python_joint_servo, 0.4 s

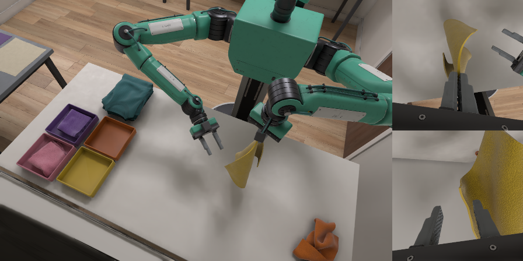R joints 98 46 -123 125 -24 -26 -68, 559 -45 195, 58 76 -30, -80 60 0, 44. L joints 116 27 -92 93 114 -98 47, 563 85 403, 0 0 -100, -35 -94 0, 3. Torso joints 610. Base. Camera 977 18 1049, -47 -17 -86, -40 91 4
right.servo_j([1.706, 0.810, -2.139, 2.185, -0.417, -0.461, -1.189])
right.gripper.move(0.044)
left.servo_j([2.031, 0.475, -1.613, 1.621, 1.984, -1.711, 0.813])
left.gripper.move(0.003)
torso.move(0.610)
base.move(0.000, 0.000, 0.000)

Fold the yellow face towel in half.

left.servo_j([2.032, 0.475, -1.613, 1.621, 1.984, -1.711, 0.815])
